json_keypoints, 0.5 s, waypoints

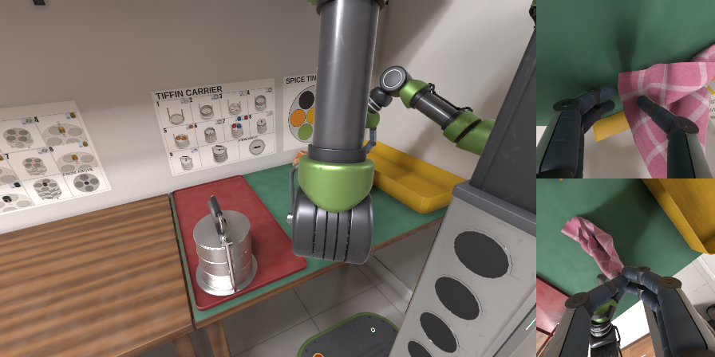R 371 -120 211, 0 0 -100, -64 -77 0, 0, tips 0 -5 141, 12 4 144, -12 3 143. L 336 -47 35, 22 -70 -68, 91 -12 41, 29, tips 0 24 146, 12 -23 147, -12 -22 147. Base. Camera -228 466 570, 80 -33 -50, -40 -92 -4
{"right": {"points": [371.4, -119.8, 331.1, 377.7, -112.2, 211.0, 364.8, -127.5, 211.1], "thumb": [0.0, -5.2, 141.2], "index": [11.5, 3.9, 144.0], "middle": [-11.5, 3.4, 143.5]}, "left": {"points": [310.6, 36.8, 117.2, 358.7, -49.9, 45.2, 314.1, -44.0, 25.1], "thumb": [0.0, 23.9, 145.7], "index": [11.5, -22.7, 146.6], "middle": [-11.5, -22.2, 147.0]}, "base": [0.0, 0.0, 0.000]}

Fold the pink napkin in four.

{"right": {"points": [372.0, -120.0, 331.0, 377.9, -112.3, 211.0, 365.1, -127.6, 211.0], "thumb": [0.0, 5.6, 135.6], "index": [11.5, -5.5, 139.3], "middle": [-11.5, -4.6, 139.3]}, "left": {"points": [319.7, 33.3, 117.5, 360.0, -52.3, 42.0, 331.2, -48.5, 29.0], "thumb": [0.0, 14.5, 145.7], "index": [11.5, -14.4, 146.6], "middle": [-11.5, -12.2, 147.0]}, "base": [-0.3, 0.1, 0.000]}
